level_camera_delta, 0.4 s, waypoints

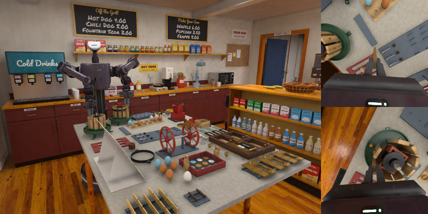R -593 429 1607, 0 100 0, 41 0 91, 10. L -287 352 1643, 0 100 0, 99 0 -13, 10. Base. Camera 621, 0 22 98, 100 1 0

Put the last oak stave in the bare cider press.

R498504499499500499490 L500500500500500500490 B500500500
